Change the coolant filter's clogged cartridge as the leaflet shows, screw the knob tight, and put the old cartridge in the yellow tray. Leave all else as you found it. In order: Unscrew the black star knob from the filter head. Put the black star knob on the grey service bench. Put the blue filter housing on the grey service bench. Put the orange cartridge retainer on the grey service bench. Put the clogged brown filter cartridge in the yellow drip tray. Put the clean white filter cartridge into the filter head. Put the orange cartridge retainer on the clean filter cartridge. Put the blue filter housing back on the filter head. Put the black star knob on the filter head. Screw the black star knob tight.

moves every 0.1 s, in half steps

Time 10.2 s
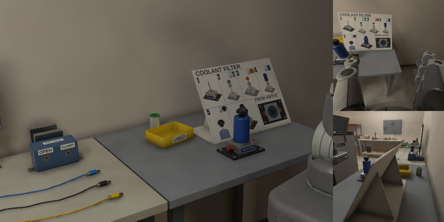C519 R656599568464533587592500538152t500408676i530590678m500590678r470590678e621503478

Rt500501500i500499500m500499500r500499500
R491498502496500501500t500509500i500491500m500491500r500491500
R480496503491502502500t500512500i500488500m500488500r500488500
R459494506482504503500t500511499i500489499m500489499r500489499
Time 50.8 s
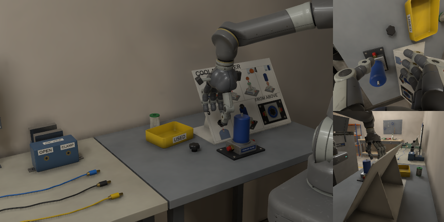C519 R545615584493598521480478596074t500450676i530548678m500548678r470548678e634526525

R542476496503588523500e533474444
R544476494502590526500e531474441
R545476496502592529500e531474438
R545476496502592532500e530476437
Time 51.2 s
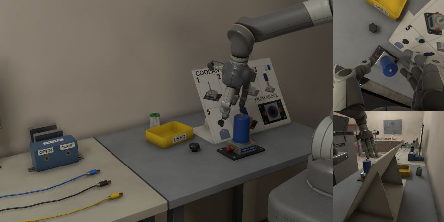C519 R555609583490595529551480584074t500450676i530548678m500548678r470548678e641520512

R542478496502588532500e525478438
R541480494500582533500e522482440
R535482496499570528500e518488448
R526486498500550520500e510494464
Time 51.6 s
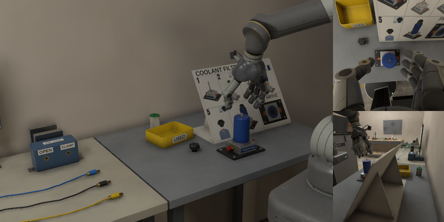C519 R563605582488593536591496540074t500450676i530548678m500548678r470548678e646516498

R513492500499528511500
R504498499499512506500
R502500499
hold
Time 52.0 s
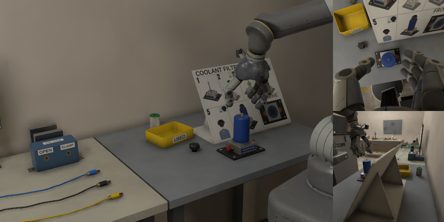C519 R564604582487592537595500532074t500450676i530548678m500548678r470548678e647516495

hold
hold
R500512500
R500528500
R498544501
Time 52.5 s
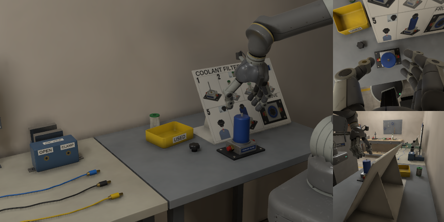C519 R564607582488592537595500532074t500450676i530548678m500548678r470548678e646516496

R500556500
R500562500
R500556500t500503500i500497500m500497500r500497500
R499544498t500506500e492504519
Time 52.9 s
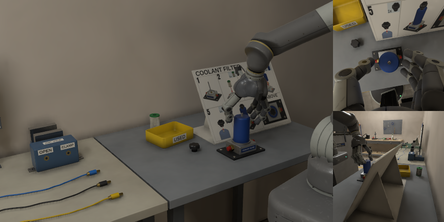C519 R564620582488592537595500532074t500450676i530548678m500548678r470548678e644516500

R500532500t500503500i500497500m500497500r500497500e497504515
R502518499t500505500i500495500m500495500r500495500e498502507
Rt500509500i500491500m500491500r500491500e498500501
Rt500503500i500499500m500499500r500499500
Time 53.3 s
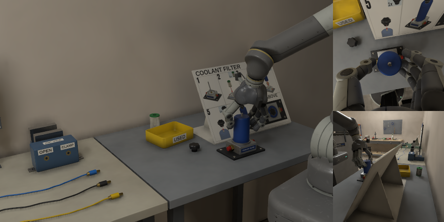C519 R564625582488592537595500532063t500456676i530542678m500542678r470542678e643517502

Rt500511498i500495499m500495499r500495499
Rt500505500i500495500m500499500r500495500
Rt500505500i500495500m500500501r500495500
Rt500498500i500496500m500501500r500496500
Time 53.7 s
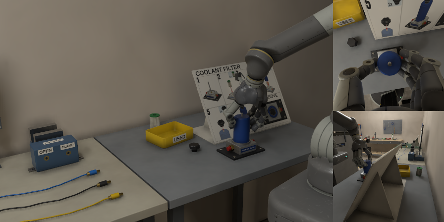C519 R564625582488592537595500532055t500462676i530537678m500541678r470537678e643517502

Rt500505499m500497500
R500496500t500515497i500494499m500491499r500494499
R500482500t500524493i500490498m500487498r500490498
R501462502t500524493i500490498m500486497r500490498
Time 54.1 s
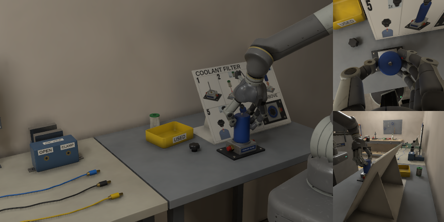C519 R564623582487592537595500532052t500466675i530531677m500541678r470531677e643516502

R503434500t500521494i500492499m500483497r500492499
R503412500t500516496i500495499m500486498r500497500e518498471
R500402500t500510498i500497500m500488498r500499500e520502477
R498404501t500507499i500499500m500489498r500501500e528514496
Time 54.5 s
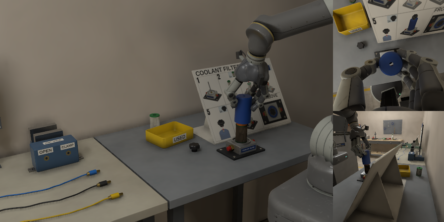C519 R564603582487592537595500532052t500467675i530531677m500542679r470529677e647516496

R500424500t500504499i500500501m500491498r500502500e530522512
R500450500t500503500i500501500m500492499r500503501e523520517
R497474500t500502500i500501500e510512513
Rt500502500i500502500m500493499
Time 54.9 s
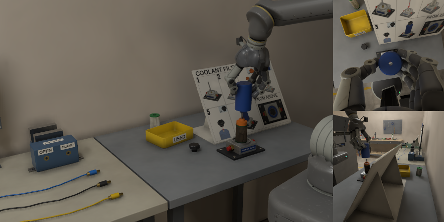C519 R564593582487592537595500532053t500465676i530532678m500542679r470532678e652520498

Rt500502499r500502500
Rt500502499m500494499
R500496500t500501499
R494488495t500503499m500493499e506508511
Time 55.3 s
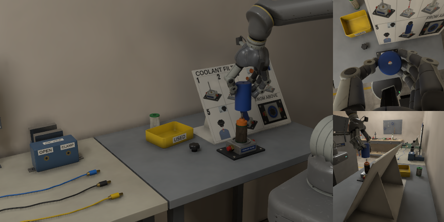C519 R564593581488592537595500532054t500464676i530533678m500541678r470534678e652520498

R485482487500496500500t500507499i500498500m500491499r500498500e510516520
R462496471499488498500t500511497i500496499m500490498r500496499e501512522
R439516454499482498500
R425530442500478500500t500509498m500491499
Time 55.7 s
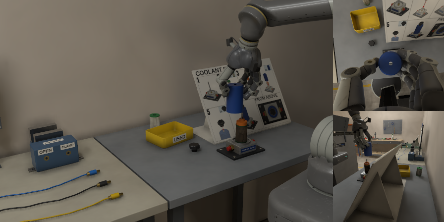C519 R553594574485592535591500542052t500466675i530531677m500541679r470530677e652522503

R424536440500476500500t500506499i500499500m500491499r500500501
R433546446500478500500t500505499m500492499r500501500
R440560455501482502500t500504499i500501500
R457572467500486503500t500504499m500493499r500501500e480508536
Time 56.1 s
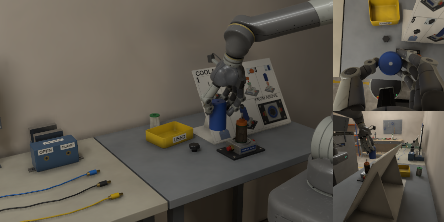C519 R539606563480592533584499555053t500465676i530532678m500541679r470531677e645521508

R477580480498492501500t500503499r500502500e482512536
R490586490500496503500e477500520
R496584495t500504499m500491498r500501500
R502576499t500506499i500499500m500490498r500499500
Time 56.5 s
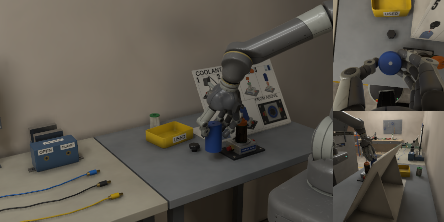C519 R536625560478592532582500557053t500465676i530532678m500541678r470532677e640521514

R503568500t500508499i500498500r500498500
R501548502500500500500
R500528500t500506499m500493499
R502512499t500502499i500500499m500497500r500501500
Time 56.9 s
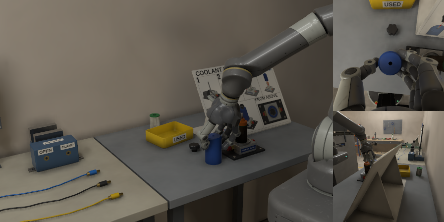C519 R536634561478592532582500557052t500465676i530531678m500541678r470531677e635522518

R503502500t500499500i500501500m500501500r500502500
Rt500497500i500503500m500502500r500504500
Rt500496500i500504500m500503500r500505500
Rt500495500i500506500m500504500r500505500
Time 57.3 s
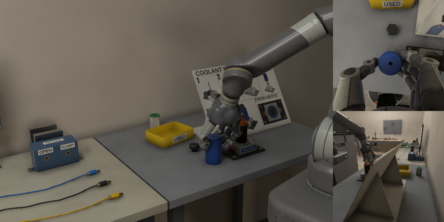C519 R537634561478592532582500557058t500462676i530534677m500543679r470535677e636522518

Rt500487500i500514501m500511500r500513501
Rm500508500
Rm500503499r500510500
Ri500504500m500498500
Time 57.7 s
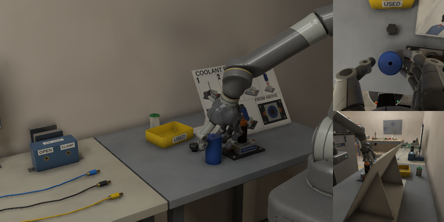C519 R537634561478592532582500557076t500451676i530546678m500550678r470547678e636522518

R500496500m500497500r500502500
R500482500m500498500
R502462503
R513436510496504498500e531502481
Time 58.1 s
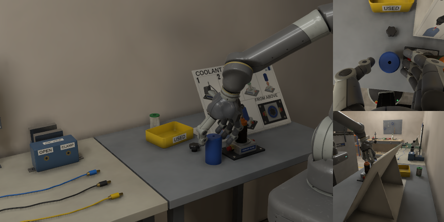C519 R537628561478592532582500557075t500450676i530547678m500548678r470548678e637521516

R523416520489508496500t500504500i500496500m500496500r500496500
R537410532482510493500t500505500i500495500m500489500r500490500
R547410542480514490500m500490500r500495500
R551410547480516490500t500505500i500495500m500495500r500495500e503496490
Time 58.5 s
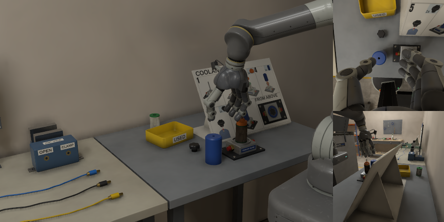C519 R546608568485597522587502549062t500454676i530543678m500539678r470541678e643522511

R551410547479516489500t500505500i500495500m500497500r500496500e489492496
R554410547479516489500t500505500i500495500e474484495
R554420547477518487500t500502500i500499500r500499500e462480499
R553464545479518486500t500505499i500497499m500497499r500497499e461490515
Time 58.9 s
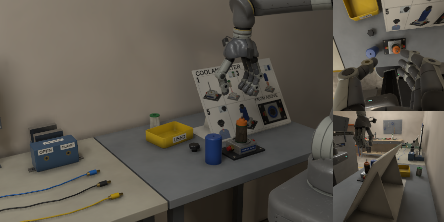C519 R558590578495600507593503537056t500458676i530539678m500538678r470539678e640519510

R546516543482514486500t500502500i500498500m500499500r500499500e472506532
R529566528490508490500i500499500e492520536
R510598510498504497500m500501500e511528534
R503608500e516530533
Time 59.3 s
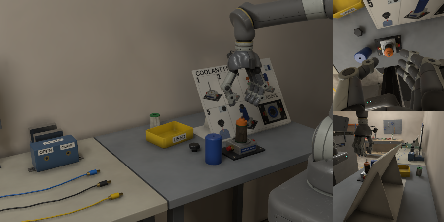C519 R564606583500600500595500532054t500460676i530538678m500537678r470538678e638523518

R500600500t500503500i500497500m500497500r500497500e514530532
R500576500i500498500m500498500r500498500e511526524
R500550497t500503500i500497500m500497500r500497500e507518515
R500524497t500505500i500495500m500495500r500495500e503508508
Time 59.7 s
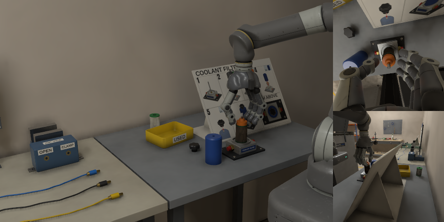C519 R564621583500600500595500532049t500463676i530535678m500535678r470535678e640529524

Rt500509500i500491500m500491500r500491500
R500500500t500503500i500499500m500499500r500499500
Rt500506498i500497499m500498499r500497499
Rt500505500i500495500m500495500r500495500
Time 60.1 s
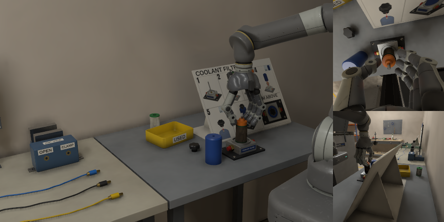C519 R564621583500600500595500532038t500469675i530530678m500530678r470530678e640529524

Rt500503500i500497500m500497500r500497500
Ri500498500r500498500
hold
Rt500503499i500499499m500498499r500499499
R500488500t500506498i500497499m500496499r500497499
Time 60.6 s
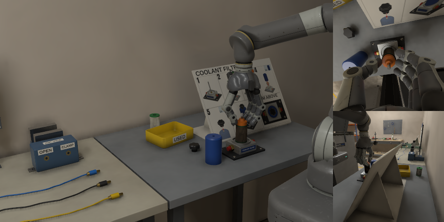C519 R564621583500600500595500532034t500471676i530527677m500529678r470527677e640529524

R500472500t500507498
R500452500i500497500m500495499r500497500
R500440500e493482480
R502448499t500506499i500498500m500494499e493486485
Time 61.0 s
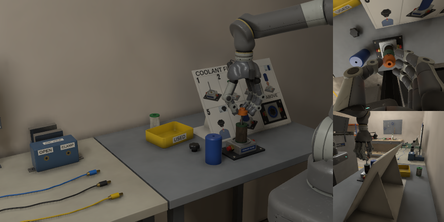C519 R564612583500600500595500532033t500473675i530524677m500529678r470524677e639525520

R500462500m500493499r500499500e493488490
R500480500r500499500e495494496
Ri500499500m500491498r500498500
Ri500498500
hold
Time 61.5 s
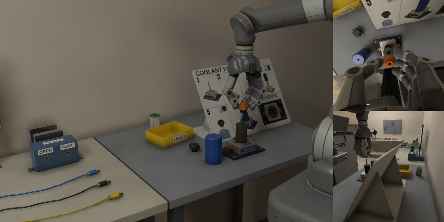C519 R564607583500600500595500532032t500474675i530522677m500529679r470522677e638524519

R500498500
R505490504500506500500
R516484508500518500500m500492498
R542500518500542500500t500504499i500501500
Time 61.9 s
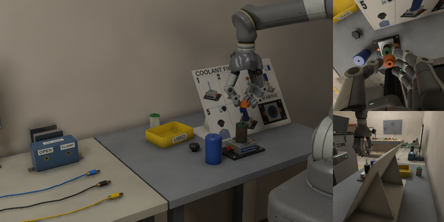C519 R566605584500600500598500521032t500474675i530521677m500529679r470521677e638523517

R566524530500564500500m500493498e518502491
R580538539500576500500r500501500e525510496
R583542542500580500500t500503499m500492498e522510496
R578550539500576500500e518512501
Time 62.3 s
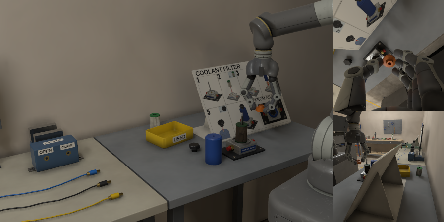C519 R584613593500600500593500463032t500473675i530522677m500529679r470522677e643524516

R568558533500568500500t500504499e519514508
R552570525502550499500t500505499i500499500m500491498r500499500e519520515
R535578516502534499500t500506499e517526519
R516582508502518499500e515528523
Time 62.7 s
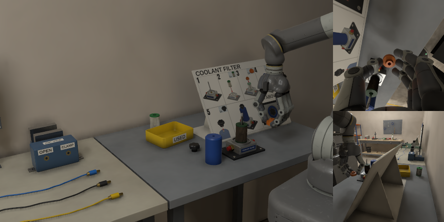C519 R595630598500600499574500433032t500473676i530521677m500529679r470522677e647529519

R505580504e512530526
R500574500t500505499m500493498e509528525
R499562498t500503499i500501500r500501500e509524521
R499544498t500502499i500502500m500494498
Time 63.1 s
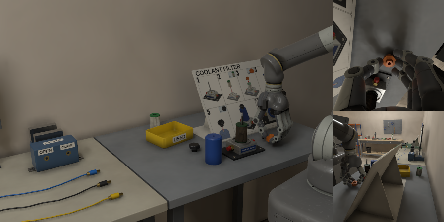C519 R595645598500600500574499433032t500473676i530522677m500529679r470522677e649536525

R500526500t500501499m500496499
R499512498t500501500i500499500m500499500
Rt500501500i500499500m500501500
R500500500t500499500i500501500m500503500r500502500
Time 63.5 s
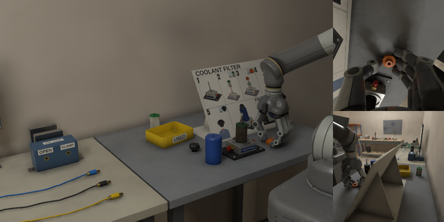C519 R595647598500600500574500433034t500472676i530522677m500530679r470522677e650537527

Rt500497500i500504500m500504500r500503500
R500500500t500496500i500505500m500505500r500505500
Rt500487500i500513501m500512500r500513501
Rt500488500i500512501m500512500
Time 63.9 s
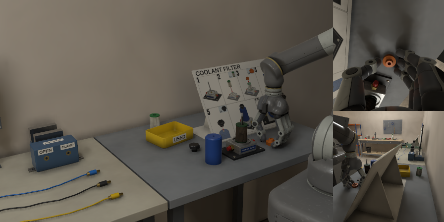C519 R595647598500600500574500433049t500465676i530530678m500537679r470530678e650537527

Rt500492500m500511500r500510501
Ri500505500m500507499
R500496500t500497500i500505500m500503500r500505500
R500482500m500499500r500504500
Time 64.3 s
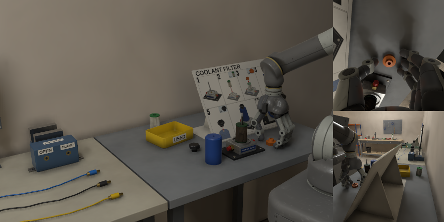C519 R595647598500600500574500433063t500459676i530538678m500546678r470538678e650537526

R500464500i500503500m500495500
R499438498e496476475
R493416498e493470468
R480408493501494502500e484462467
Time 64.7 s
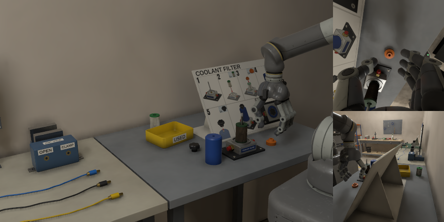C519 R594632597500600501575501434060t500458676i530540678m500541678r470540678e648531521

R457414487506486501500e481462469
R432444477511470501500e485472474
R412476467518454504500e491480479
R408488459527438502500e501482472
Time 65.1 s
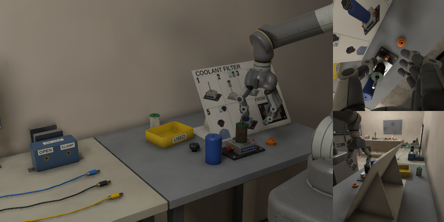C519 R580621593497599510587507452060t500458676i530540678m500541678r470540678e645525515

R420486455534426499500e511482461
R441486457538422494500e517484454
R461492462538424491500e525488453
R475522471533438490500e520496470
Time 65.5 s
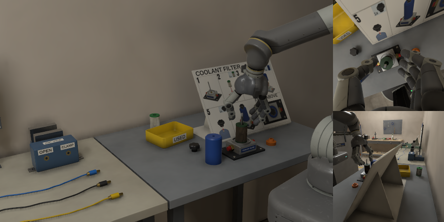C519 R565619584489593536598505517060t500458676i530540678m500541678r470540678e648521505

R487550480525456491500t500502500i500497500m500497500r500497500e507500490
R493554488514476495500t500504499i500498500m500498500r500498500e498502504
R499540496t500504500i500497500m500497500r500497500
R502522499t500505500i500495500m500495500r500495500
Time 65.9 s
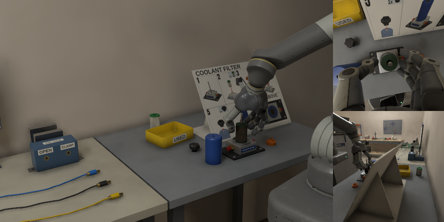C519 R564629582486590542595499532054t500461676i530538678m500539678r470538678e647521506

Rt500508500i500491500m500491500r500491500
Rt500502500i500499500m500499500r500499500
Rt500507498i500497499m500497499r500497499
Rt500505500i500495500m500495500r500495500
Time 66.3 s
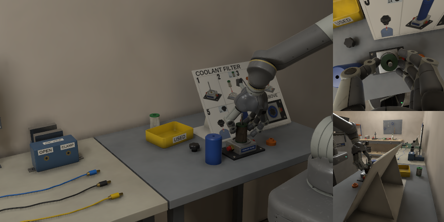C519 R564629582486590542595500532044t500467675i530533678m500534678r470533678e647521506

Ri500495500m500495500r500495500
Rt500503500m500496500r500496500
Ri500501500m500499500r500499500
R500498500t500507498i500498499m500496499r500497499
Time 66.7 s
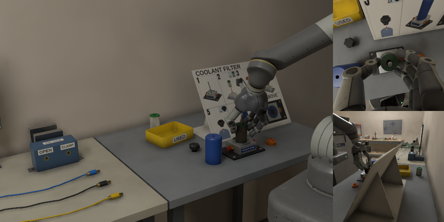C519 R564629582486590542595500531039t500469676i530529678m500531678r470529678e647521506

R500482500t500512496i500495498m500493498r500495498
R500462500t500513496m500492498r500494498
R500436500t500512497i500494499m500489498r500495499
R500414500m500487497
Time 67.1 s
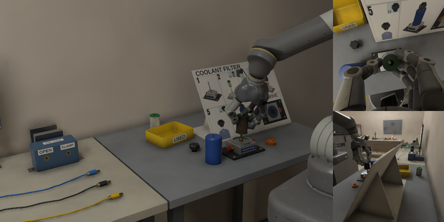C519 R564619581486590542595500531036t500474674i530523676m500534679r470523676e649520502

R500404500m500486497r500497500e520498470
R500408500i500498500m500485496e526510488
R498426501t500508498m500487497e526518505
R498448501t500506499i500499501m500488498r500500501e522522516
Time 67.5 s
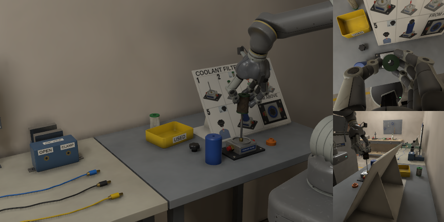C519 R564600581486590542595500532036t500474675i530522676m500534679r470521676e654521498

R490462500t500505499i500501501m500489498r500502501e513518523
R476474501500498500500t500504499i500502501m500490498e494506522
R442496504500496500500t500502499i500503500m500491498r500503500e463492534
R414516506499494498500t500501500m500492499
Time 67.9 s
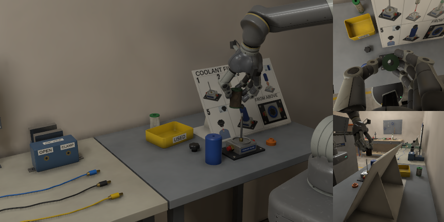C519 R555597582485590541594500534037t500473675i530524677m500533679r470523677e653523504

R400526514499492498500t500501500i500503500r500503500
R401530523500490500500i500501501m500491498
R409534529501488502500t500504499r500500501e417490546
R413536534501488502500i500499500r500499500e418492538
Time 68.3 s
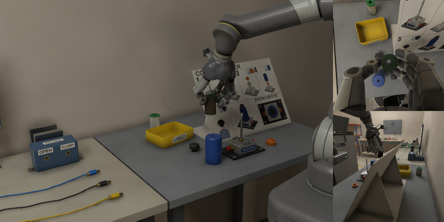C519 R534604588483590539591499541037t500471676i530525678m500532679r470525677e634520516

R415534540501488502500t500505499e427514553
R415538547501488502500m500493498e438534570
R417542556502488503500t500504499e442546575
R418546561502486503500i500501500m500494498r500501500e439554572
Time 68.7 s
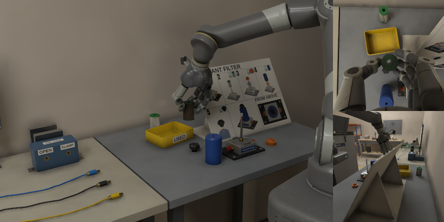C519 R515613599479590537587500549037t500471676i530525677m500532679r470524677e618526531

R422546563501486502500t500503499e440558566
R428544563501488502500e442560559
R441538555502490503500t500504499m500492498e453552547
R461526538504492502500t500506498i500499500r500499500e470538530
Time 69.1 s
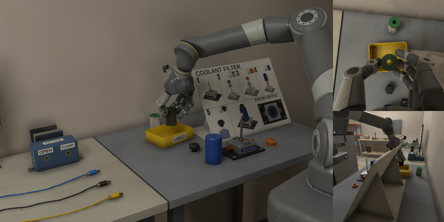C519 R500622611476590535582500557037t500471676i530525677m500532678r470525677e605539544

R480512523504494502500t500507498i500498500m500491498r500498500e485522517
R493506510501498502500
hold
Rm500492499
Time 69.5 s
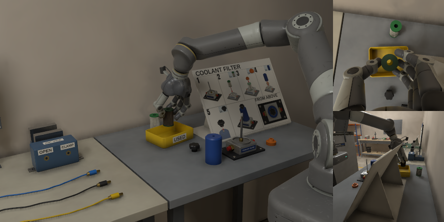C519 R498624613475590536582500558037t500471676i530524677m500532678r470523677e603542546

Rt500505499i500501500m500493499r500501500
Rt500504499
Rt500503499m500493498
R499508498t500502499i500502500m500494498r500502500
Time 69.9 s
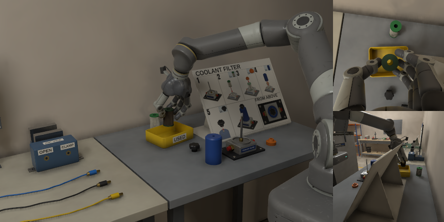C519 R498624613475590536582500558037t500471676i530525677m500532679r470524677e603542546

R496524495
R496544495t500504499i500501500m500492498r500501500
R499558498t500507498i500498500m500492498r500498500
R500556500t500511497i500496499m500490498r500496499
